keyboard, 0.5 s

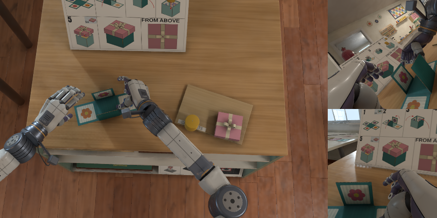R -145 1275 433, -64 75 17, 3 -19 98, 56, tips 15 -2 125, 15 95 126, 6 44 74, -10 40 66, -21 39 60. L -287 1228 372, 39 74 55, -47 67 -57, 82, tips 15 2 124, 21 -96 126, 4 -96 126, -13 -96 121, -28 -96 106. Base. Camera 2023, 1 96 28, 100 -1 0

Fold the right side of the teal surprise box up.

R> a3 f2 s1 k2 e4 j1 L> f12 w1
